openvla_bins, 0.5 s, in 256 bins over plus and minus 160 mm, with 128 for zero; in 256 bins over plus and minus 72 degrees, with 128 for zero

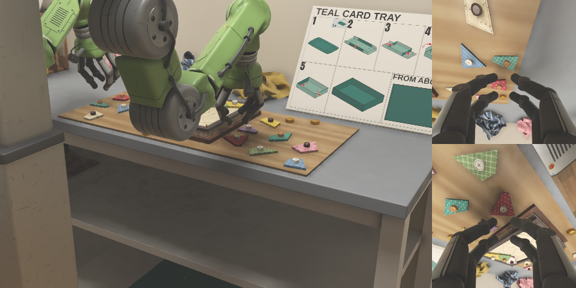R 45 -69 1296, -8 75 65, -98 7 -20, 22, tips 18 -19 147, 18 19 147, -18 18 146, -18 -18 146. L -311 -173 1548, 16 76 63, -89 -16 42, 22, tips 19 19 147, 18 -19 147, -18 -18 146, -18 18 146. Base. Camera 476, 0 -93 -37

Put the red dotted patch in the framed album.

128 128 128 128 128 128 45 128 128 128 128 128 128 128 128 128 128 128 128 124 131 131 128 127 128 44 128 128 128 128 128 128 128 128 128 128 128 128 128 128 128
